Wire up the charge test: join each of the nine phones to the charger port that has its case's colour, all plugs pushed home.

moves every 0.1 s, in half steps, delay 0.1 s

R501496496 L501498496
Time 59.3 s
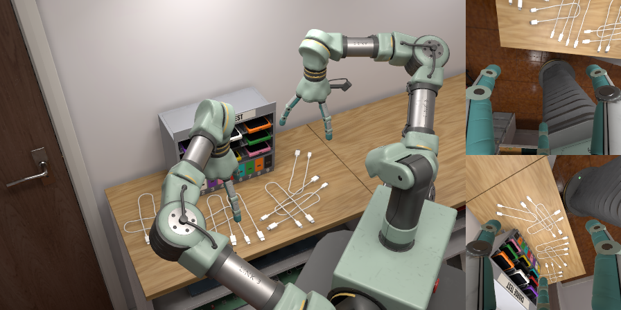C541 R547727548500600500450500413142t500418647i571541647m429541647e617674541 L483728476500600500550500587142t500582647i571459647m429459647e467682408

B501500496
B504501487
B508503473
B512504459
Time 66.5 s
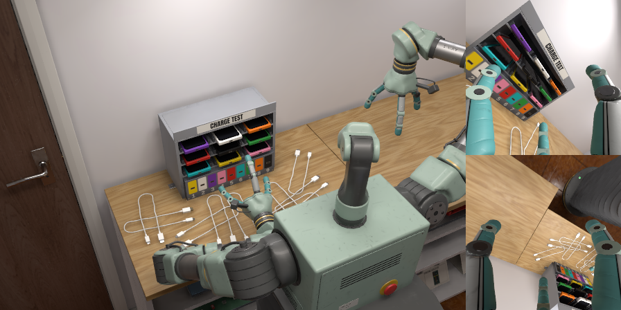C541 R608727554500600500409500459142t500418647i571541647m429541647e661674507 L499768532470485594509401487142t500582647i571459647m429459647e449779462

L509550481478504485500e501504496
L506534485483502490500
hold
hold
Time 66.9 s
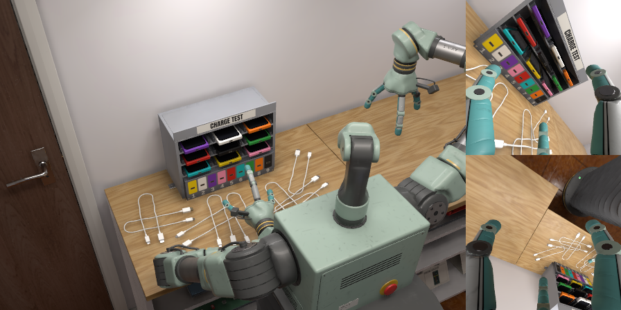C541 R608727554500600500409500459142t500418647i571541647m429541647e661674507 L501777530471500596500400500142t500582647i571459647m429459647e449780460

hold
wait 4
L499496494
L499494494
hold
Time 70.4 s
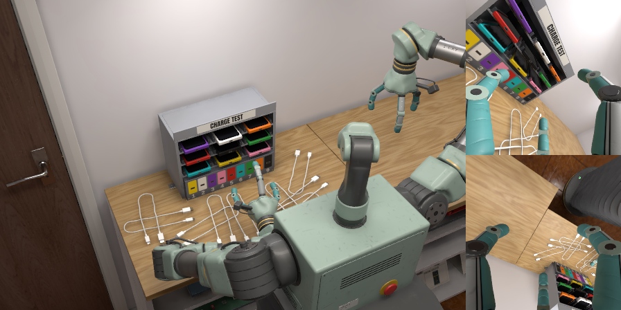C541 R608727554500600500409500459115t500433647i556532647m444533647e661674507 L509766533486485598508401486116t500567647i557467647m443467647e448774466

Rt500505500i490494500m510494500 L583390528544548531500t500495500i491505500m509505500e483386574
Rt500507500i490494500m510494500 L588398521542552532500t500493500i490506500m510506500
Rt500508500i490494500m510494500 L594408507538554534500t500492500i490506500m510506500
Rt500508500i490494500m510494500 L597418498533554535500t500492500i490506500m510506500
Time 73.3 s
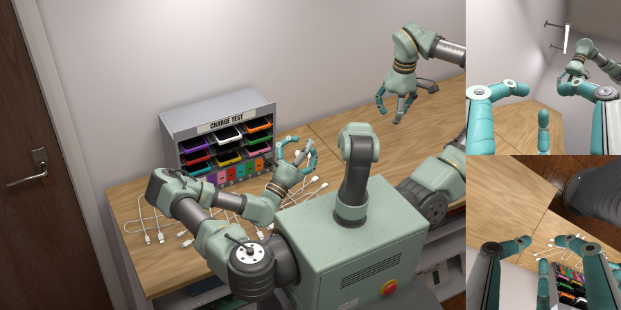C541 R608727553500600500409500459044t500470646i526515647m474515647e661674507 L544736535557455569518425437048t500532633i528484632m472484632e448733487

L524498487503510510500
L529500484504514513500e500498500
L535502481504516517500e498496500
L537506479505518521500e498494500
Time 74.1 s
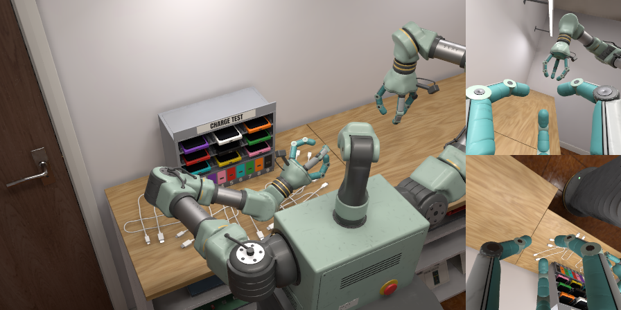C541 R608727553500600500409500459044t500470646i526515647m474515647e661674507 L556739529577467555520431430048t500532633i528484632m472484632e447731487

L546528464503530537500e498486500
L544532462503530539500e498486500
L538538459502530541500e496484499
L535544456502532545500e498484500
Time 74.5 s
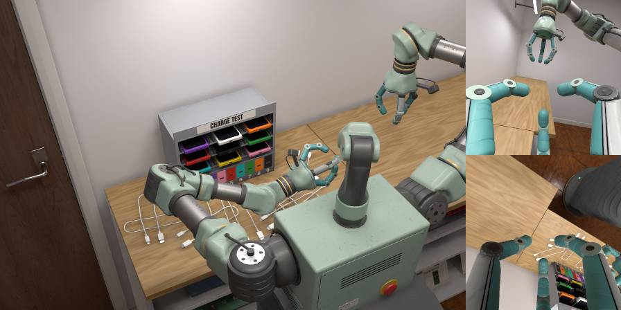C541 R608727553500600500409500459044t500470646i526515647m474515647e661674507 L563744524588480543522436426048t500532633i528484632m472484632e447729487

L527552455499532546500e498484500
L521556454499532550500e496482499
L510560455499532552500e498482500
L501564454498530554500e496480499
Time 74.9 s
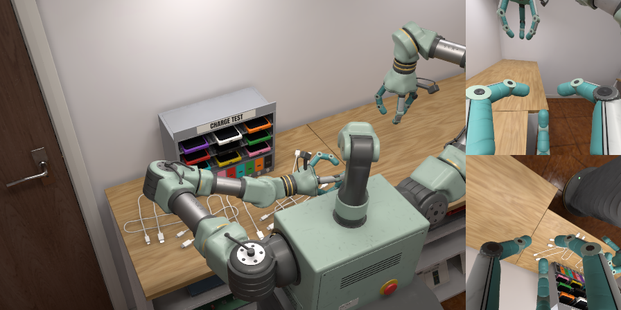C541 R608727553500600500409500459044t500470646i526515647m474515647e661674507 L568753517596504527524442422048t500532633i528484632m472484632e447726487

L490566456498530554500e496484499
Re495498503 L480566457498528556500e498486500
L469564459498528556500
L458564466498526558500e496488499
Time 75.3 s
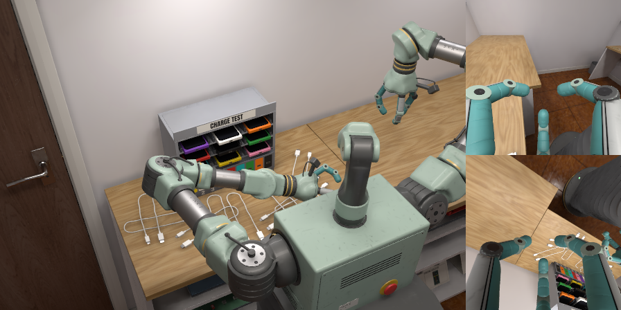C541 R608727553500600500409500459044t500470646i526515647m474515647e661674507 L566764510594532511527448419048t500532633i528484632m472484632e447723487

L448560470499522561500e498492500
L439556473499522561500e496488497
L431550476500520559500e496488497
L422546483502520559500e502486500
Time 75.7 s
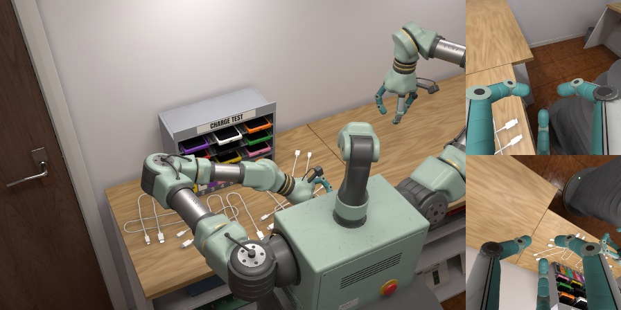C541 R608727553500600500409500459044t500470646i526515647m474515647e661674507 L558775506580560500532458415048t500532633i528484632m472484632e446720487

L417540486502518557500e502484500
L414530492504516557500e500484500
L411524497504514555500e500486500
L411516501505514553500e500488500
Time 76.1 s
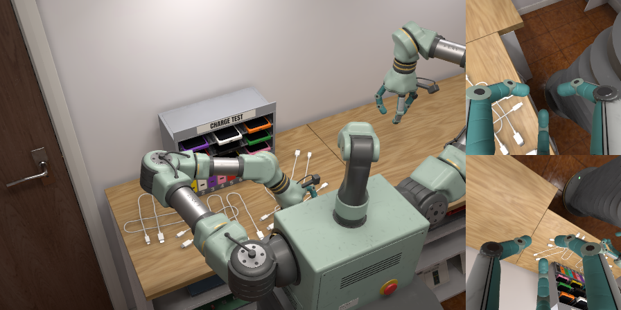C541 R608727553500600500409500459044t500470646i526515647m474515647e661674507 L543782504554584494536470411048t500532633i528484632m472484632e446718486

L412508506505512549500e502486500
L416504508505510547500e500484500
L420498509508510544500e502486500
L424496509508510540500e504486501
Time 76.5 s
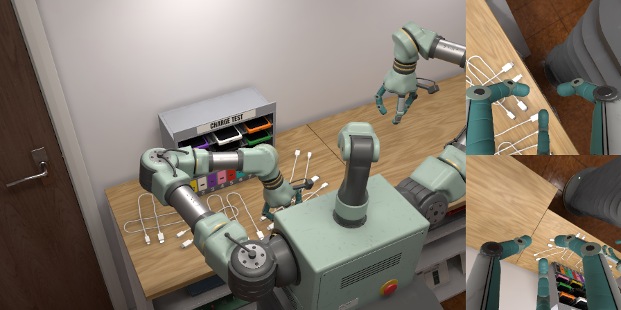C541 R608727553500600500409500459044t500470646i526515647m474515647e661674507 L530784505534594494536481409048t500532633i528484632m472484632e445716486

L430492512507508537500e500488500
L436488513507508533500e500494500
L444486512506506529500e500492500
L452486511506506525500e500492500
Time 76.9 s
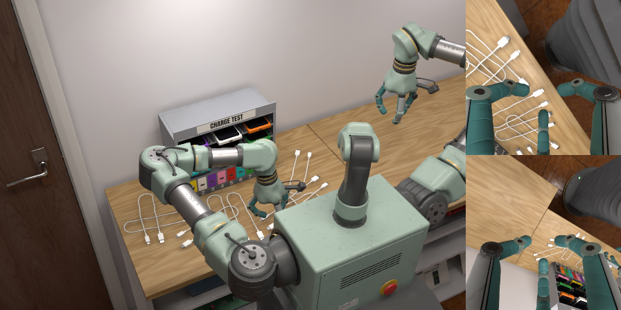C541 R608727553500600500409500459044t500470646i526515647m474515647e661674507 L519783508514599496535492407048t500532633i528484632m472484632e445714486

L458488508505504521500e500496500
L467490507506504517500e500496500
L475490505504502513500e500498500
L483492504503502508500e504502503
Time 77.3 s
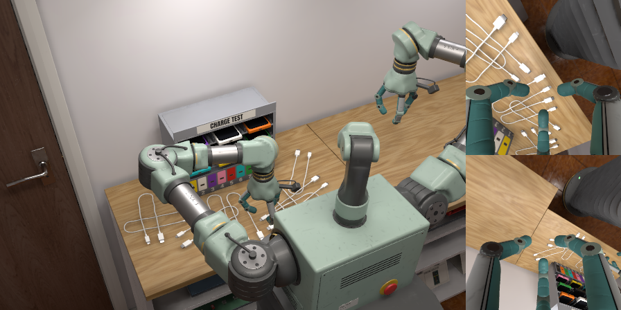C541 R608727553500600500409500459044t500470646i526515647m474515647e661674507 L512782510503600499533498406048t500532633i528484632m472484632e445713486

L490494501e504504503
Le504502503
hold
hold
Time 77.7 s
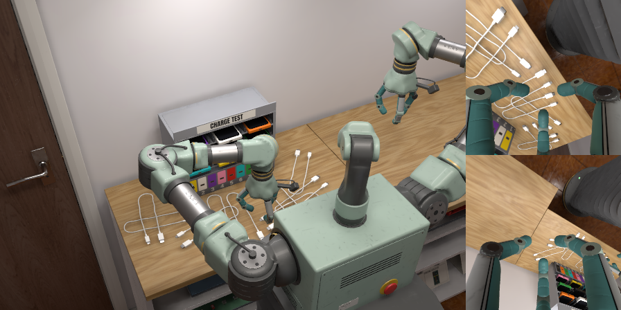C541 R608727553500600500409500459044t500470646i526515647m474515647e661674507 L510781510500600500532500405048t500532633i528484632m472484632e445712486

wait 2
R498498498500498500500
R500502498502496502500
R502508502501492504500
R503514505503486507500e508512497
R505522507505480509500e511514495
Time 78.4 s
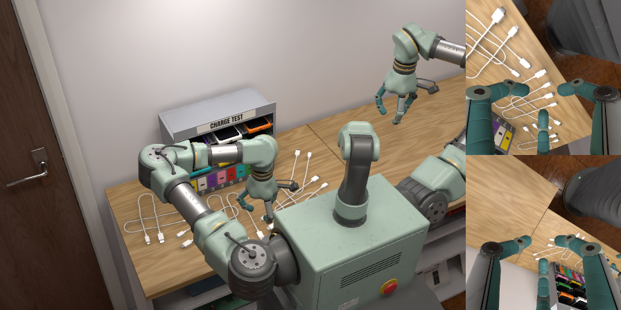C541 R608728554499600500410499457044t500470646i526515647m474515647e661675507 L510781510500600500532500405048t500532633i528484632m472484632e445712486

R505528509507476511500e515516492
R505536511508472515500e519522493
R504542513510466518500e523528491
R502550516513462520500e527534492
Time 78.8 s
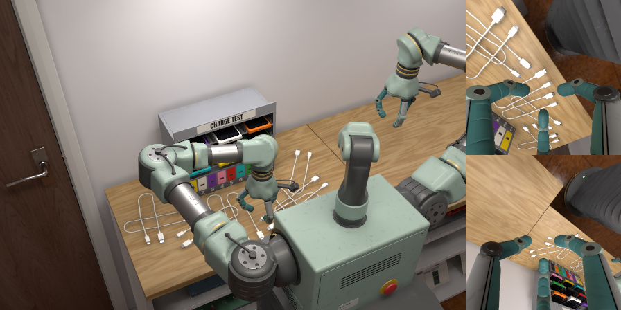C541 R609733556492600503417495445044t500470646i526515647m474515647e665679505 L510781510500600500532500405048t500532633i528484632m472484632e445712485

R498554516515458522500e530538490
R494560515518454527500e530542490
R486564514522452529500e532550490
R480566513526450532500e532554490
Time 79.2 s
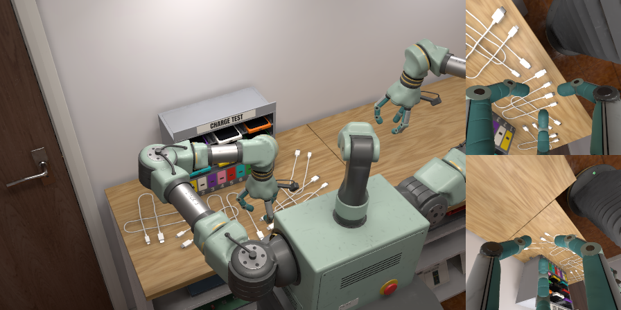C541 R608741559480598507430491429044t500470646i526515647m474515647e669683504 L510781510500600500532500405048t500532633i528484632m472484632e445712485

R472568512529450535500e531562492
R464568511533448535500e529564494
R454568510539450538500e527570496
R447564506545452539500e525574495
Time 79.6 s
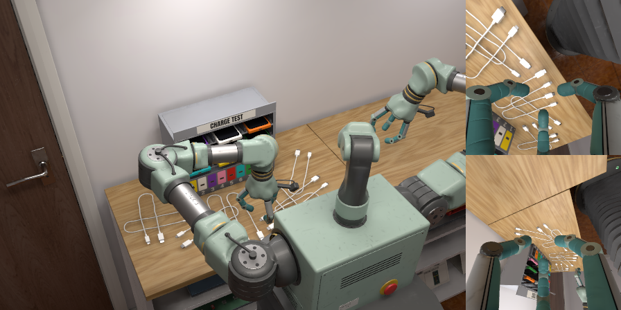C541 R604752561460591512454492411044t500470646i526515647m474515647e674692502 L510781510500600500532500405048t500532633i528484632m472484632e445712485

R439560503549454539500e523580497
R433556501553458540500e518586501
R427550500557462540500e516586500
R422544497561468539500
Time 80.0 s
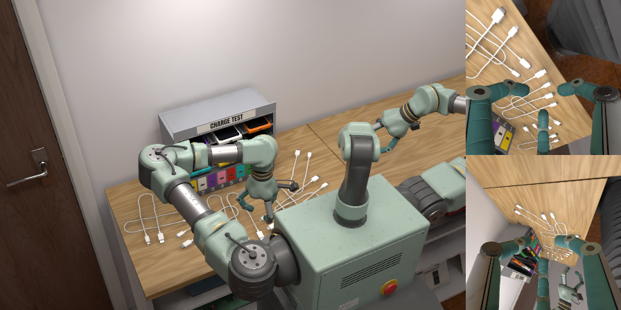C541 R593763563436574521482511402044t500470646i526515647m474515647e679707501 L510781510500600500532500405048t500532633i528484632m472484632e445712485

R420536497563474537500
R420530495566480536500
R420524493566486532500
R423520491565492527500e490594517
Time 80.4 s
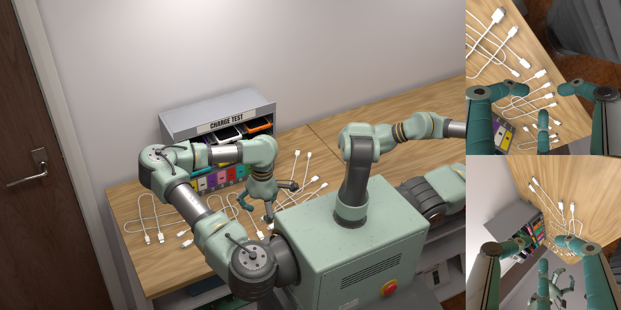C541 R582768563421553529490537408044t500470646i526515647m474515647e679717501 L510781510500600500532500405048t500532633i528484632m472484632e445713485

R425516487563496523500e483588522
R429512486562502519500e477586523
R432510484561506515500e472580526
R438512483557512508500e468578528
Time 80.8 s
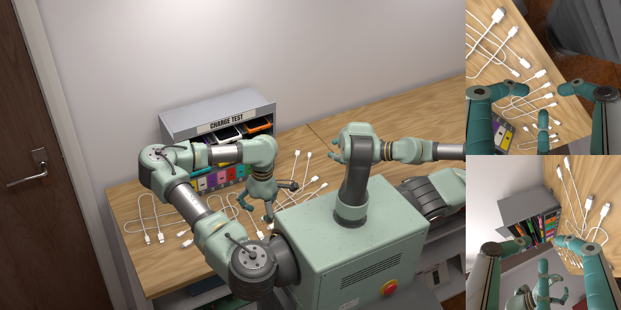C541 R570771563413529540487565425044t500470646i526515647m474515647e678730504 L510781510500600500532500405048t500532633i528484632m472484632e445712485

R444512482556514504500e465570529
R449512478551516499500e463566529
R455510477547516495500e462560529
R459510474544518490500e459554531
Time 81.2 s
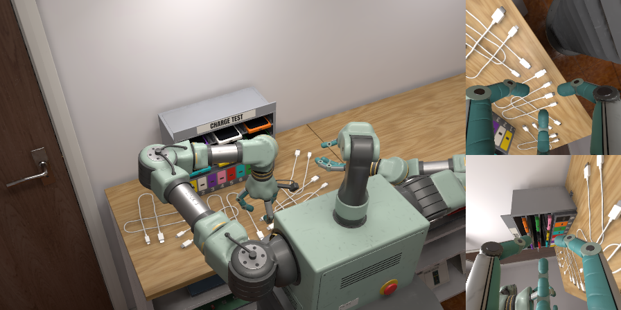C541 R561773561415512552480583449044t500470646i526515647m474515647e673742508 L510781510500600500532500405048t500532633i528484632m472484632e445712485

R463510475540518488500e459548531
R467510473538518485500e459542531
R471508474535516483500e460536529
R475508474531514480500e462530527
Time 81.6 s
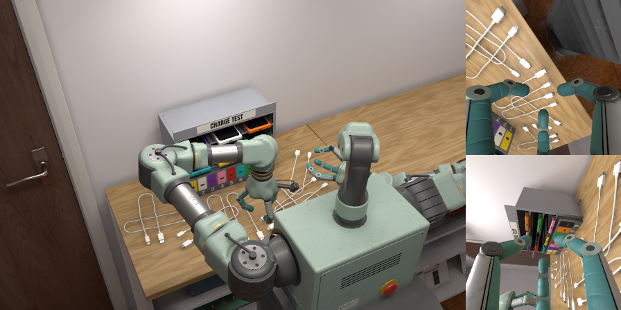C541 R555775557421503562481594471044t500470646i526515647m474515647e667749513 L510781510500600500532500405048t500532633i528484632m472484632e445712485

R479508475527512480500e464526525
R483508475525512481500e466524523
R485506478523510483500e469522520
R489504480518508484500e473516516
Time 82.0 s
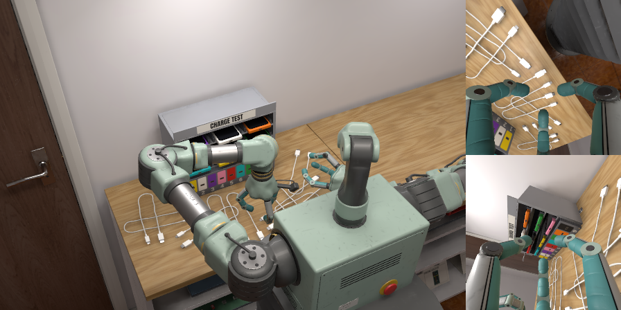C541 R551776554426501568490599488044t500470646i526515647m474515647e661754517 L510781510500600500532500405048t500532633i528484632m472484632e445712486

R490502482516506486500e476512515
R492502485512506488500e482508514
R493500489509504491500
hold
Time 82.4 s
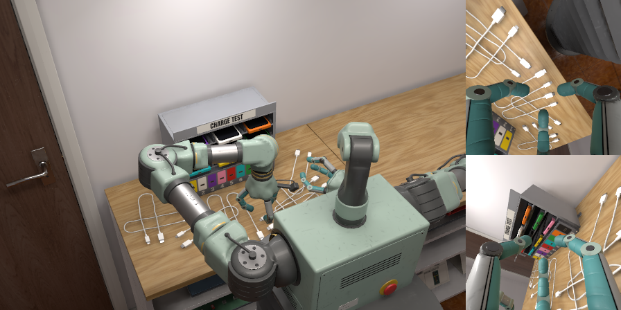C541 R550777551429500571497600497044t500470646i526515647m474515647e658756519 L510781510500600500532500405048t500532633i528484632m472484632e445712486

hold
R499498496502500498500
hold
hold
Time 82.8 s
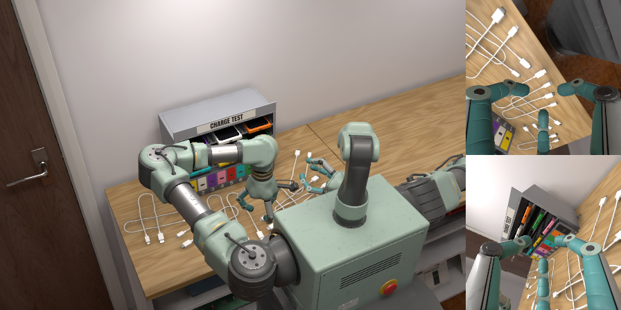C541 R550778551430500571500600500044t500470646i526515647m474515647e657757519 L510781510500600500532500405048t500532633i528484632m472484632e445712486

hold
R487498492500506500500 L498514498
R474498486500512500500 L498534498
R453498477498522500500 L498566498
R439498471498530500500 L496588497502500502500
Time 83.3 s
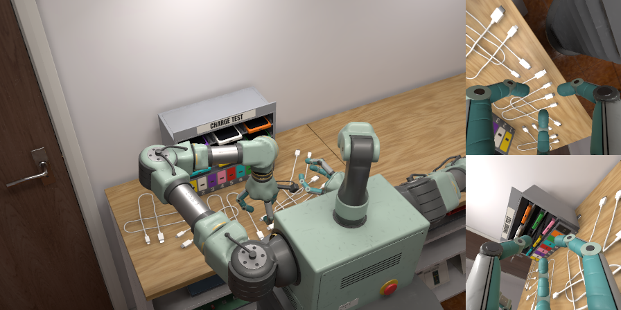C541 R548778550432500573500600500044t500470646i526515647m474515647e655759520 L510783510500600500532500405048t500532633i528484632m472484632e445714486

R439498471498530500500 L496588497e504580503
R449498475498526498500 L497572495
R468498481 L499544496
hold
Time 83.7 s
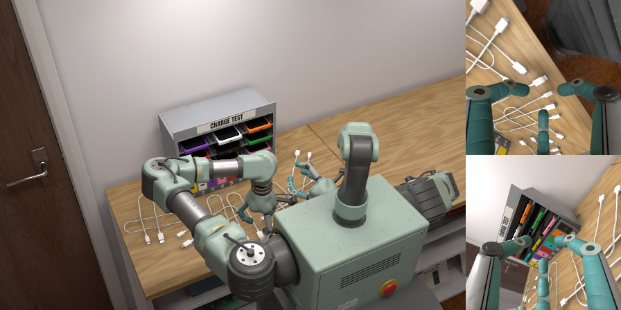C541 R539778547444501583500600499044t500470646i526515647m474515647e637777520 L510797510499600500532500405048t500532633i528484632m472484632e446726486

R495498493500504500500
hold
L500498498
hold
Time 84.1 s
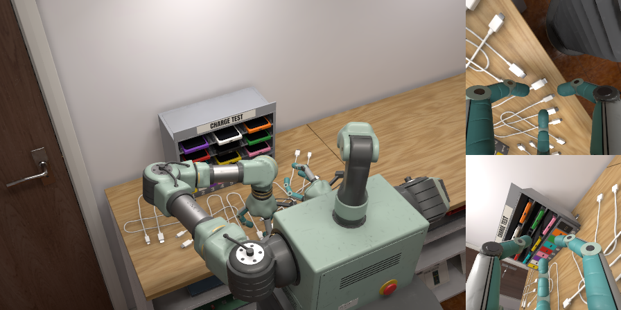C541 R538778546446501584500600499044t500470646i526515647m474515647e635778519 L510799510499600500532501405048t500532633i528484632m472484632e446727486

L500502498t500496499i496502500m504502500
L500520498500496498500t500495499
L500544498498494498500t500496500i496502500
L500558498498492498500t500498500i496502500m504502500
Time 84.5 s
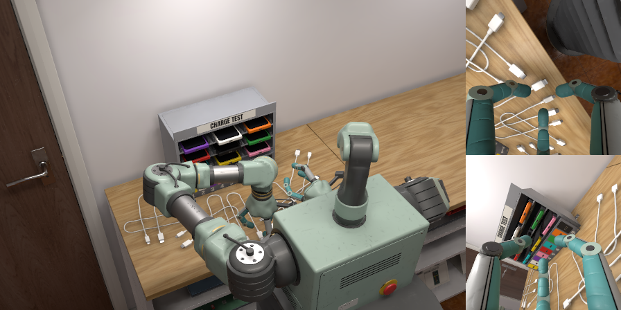C541 R538778546446501584500600499044t500470646i526515647m474515647e635779519 L510801510500600500533500406041t500528632i525486632m475486632e446728486

L500560500t500495500i496502500m504502500
L500548500t500495500i496502500m504502500
R500496498 L500536498i496502500m504502500
L500522498t500497500i496503500m504502500
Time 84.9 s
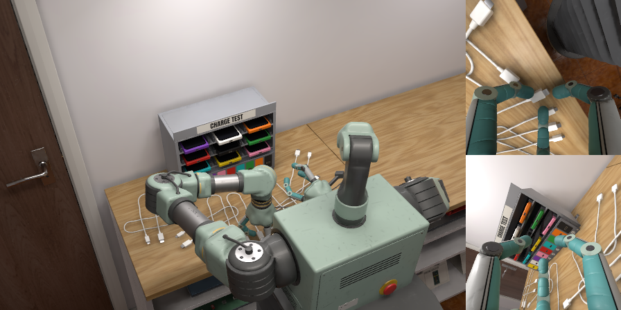C541 R538778546446501584500600499044t500470646i526515647m474515647e635778519 L510811511500600499536499407031t500523632i520488632m480488632e446736485

L501514496t500497500i496503500m504503500
Li496503500m504503500
Lt500497500i496502500m504502500
Lt500497500i496502500m503502500
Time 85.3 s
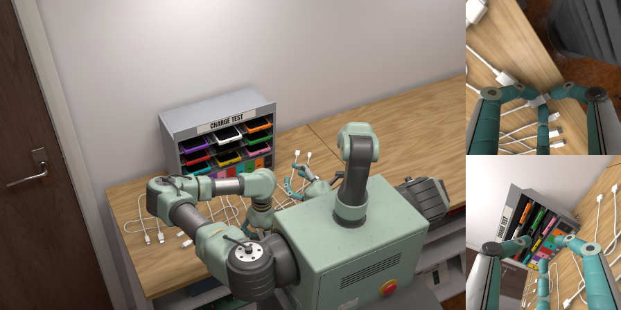C541 R538778546446501584500600499044t500470646i526515647m474515647e635778519 L510812511500600500536500407023t500520632i516491632m484490632e447738485

Lt500496500i500500501m499500500
Lt500496500i500499500m499500500
Lt500496500
Lt500500499i498501499m501501500
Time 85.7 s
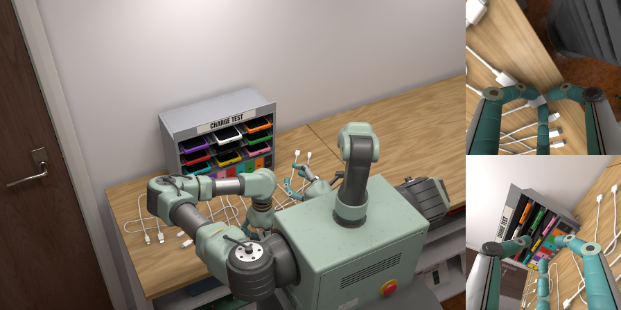C541 R538778546446501584500600499044t500470646i526515647m474515647e635778519 L510812511500600500536500407019t500516633i515491633m484490632e447738485

Lt500499498i494504497m505503498
L498502498t500497497i491506495m508505496
Lt500495497i490505494m508505495
hold
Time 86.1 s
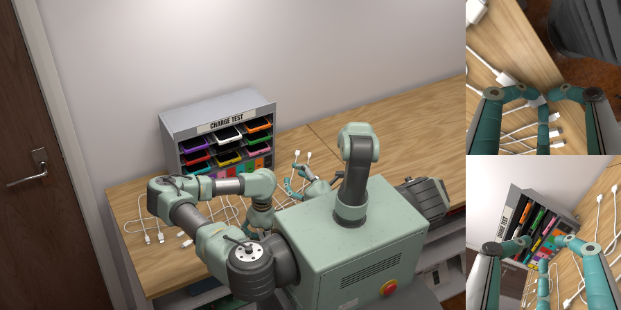C541 R538778546446501584500600499044t500470646i526515647m474515647e635778519 L510812511500600500536500407017t500515631i515494632m485492632e447738485

hold
L499492496t500497498i490502494
L499478496
L498456498500504498500
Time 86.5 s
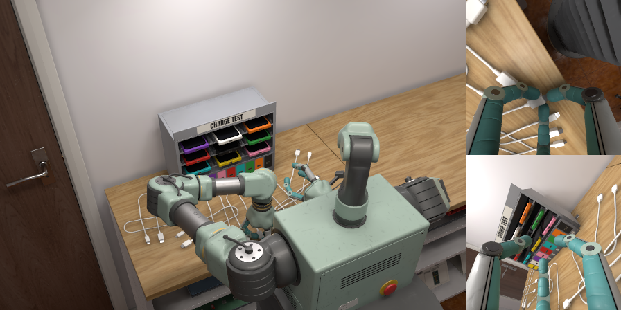C541 R538778546446501584500600499044t500470646i526515647m474515647e635778519 L510812511500600500536500407017t500515631i515493632m484492632e447738485

L496436501500510498500t500498499m509502495e492460501
L493434509500530500500t500500501i493501496m507500496e494466501
L488442516500552500500e494474499
L482456526500576500500e494488497
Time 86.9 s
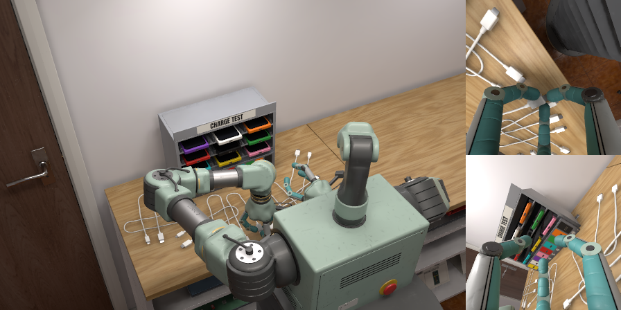C541 R538778546446501584500600499044t500470646i526515647m474515647e635778519 L510804512500600500528500404016t500515631i515493632m484493631e446732485

L477468533500592500500t500501500i494500497m506500497e491506493
L475476537500600500500i493500497m507500497
L475482537500604500500t500498498i493502496m506502497
L474482539500608500500i493503495m507502496
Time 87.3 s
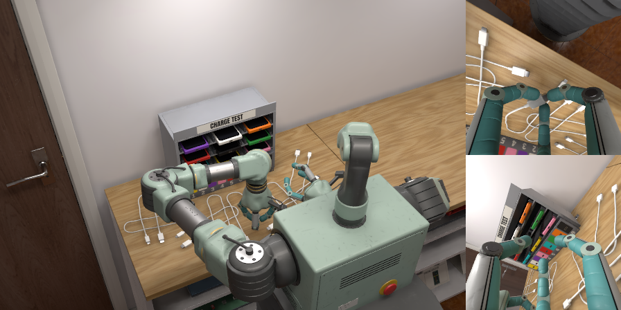C541 R538778546446501584500600499044t500470646i526515647m474515647e635779519 L506798518500600499473499404017t500515631i515493632m484493631e444732485

L475482537500608500500t500497498i492503495m508503496
L477484533500594500500
L485488520500562500500i491503495
Lt500497498
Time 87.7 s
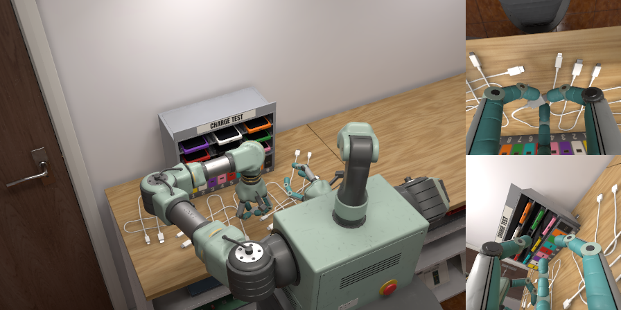C541 R538778546446501584500600499044t500470646i526515647m474515647e635779519 L502796523500600499432499427016t500515631i514493632m484493632e444734484

Li492503495
Lt500499500i494502497m506501497
hold
hold
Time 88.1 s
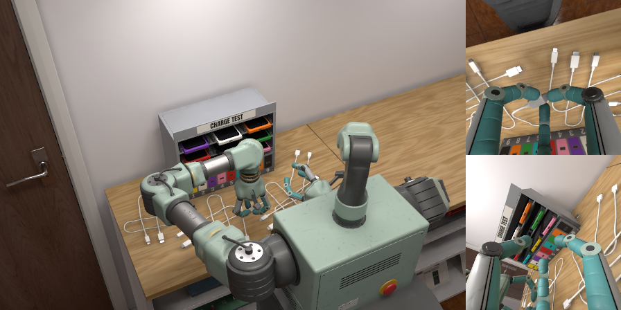C541 R538778546446501584500600499044t500470646i526515647m474515647e635779519 L502796524500600499426499433016t500515631i514493632m484493632e444734484

L498496500500508500500t500499499
L495492505500520500500
L490488513500540500500
L485486520500560498500
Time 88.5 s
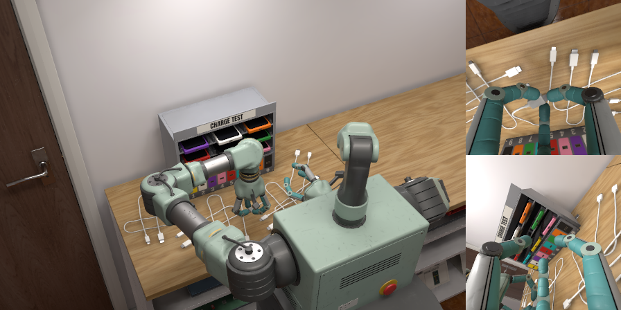C541 R538778546446501584500600499044t500470646i526515647m474515647e635779519 L502796524500600499422499438016t500515631i514493632m484493632e445734484

L480484527500578498500
R497498495 L477484531500592498500
R485500490 L477484535502598498500i494502496m507501497e510528501
R466506483 L477484535502602498500t500498499i493503496m508502496e512532502
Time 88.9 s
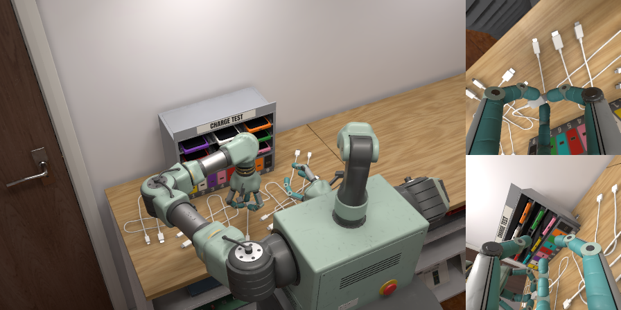C541 R538778546446501584500600499044t500470646i526515647m474515647e635779519 L499794529500600499403500475016t500515631i514493632m484493632e445736484

R436516469 L475484535502602498500t500497498i492503495m508502495e516532504
R406524454 L475484535502602500500i491503494m509502495e516528504
R381530443 L475484535502602500500e519526507
R368534437 L475484535502602500500
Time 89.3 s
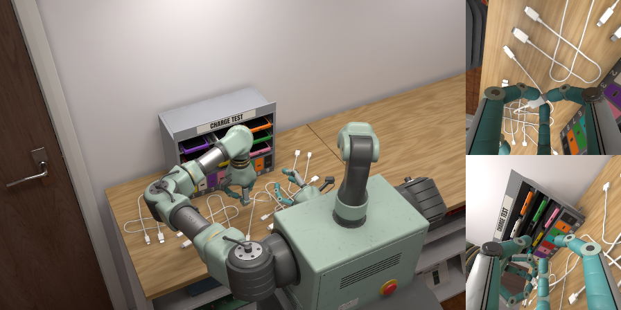C541 R528781542446501584500600499044t500470646i526515647m474515647e626784518 L495791535501600499404501529016t500515631i515493632m484493632e447740484

R364534436 L475486533500598500500
R372532437 L478486529500590500500
R394526448 L482488524500572500500
R423518461502498500500 L490490517502554498500
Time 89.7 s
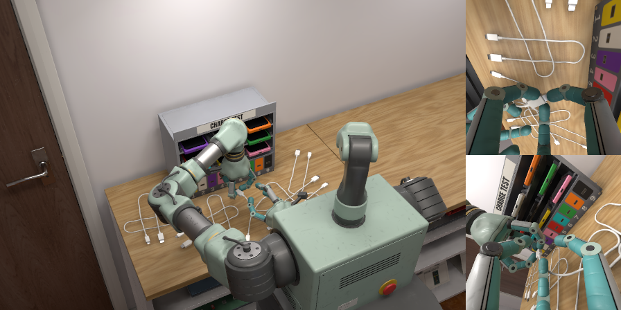C541 R505787531447501585501600499044t500470646i526515647m475515646e599796510 L491789541500600499435501576016t500514630i515494632m485492632e450744486

R455510475 Lm508503495
L499496504502516500500t500500501i492499496m507503496
Lt500501501i493498498m506502497
hold
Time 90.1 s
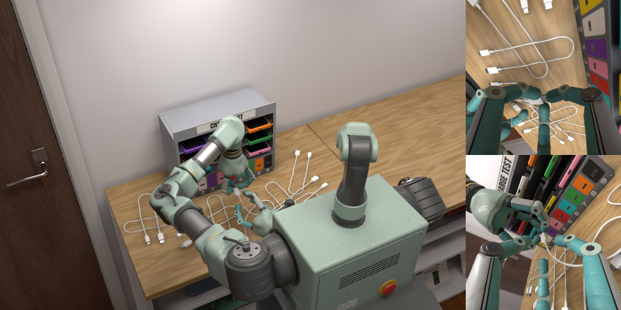C541 R499789528446500584500600500044t500470646i526515647m475515646e594798507 L490789542501600499446501584015t500513630i515495632m484493632e451744486

L500496498t500501500i495499498m504500498
Li494500497m505501497
Lt500499499i493501496m506502496
Lt500498499i492502496m507502496
